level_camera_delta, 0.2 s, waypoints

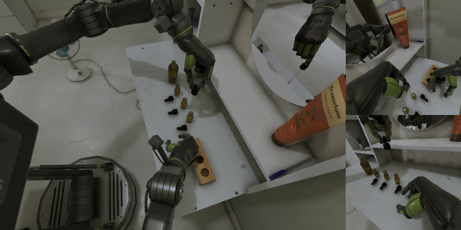R 30 539 225, -31 74 59, 89 0 46, 17, tips 15 24 124, 15 69 125, 6 43 74, -10 40 66, -22 39 60. L 84 389 339, -4 94 -35, -97 5 25, 0, tips 15 -37 125, 16 -58 125, 7 -43 73, -10 -41 65, -22 -39 58. Base. Camera 594, 4 86 51, 100 -4 0

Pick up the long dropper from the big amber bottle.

R500500500500500500500t500500500i500500500m500500500r500500500l500500500 L502511493500501500500t500498500i500502499m500500501r500500501l500500500 B500500500
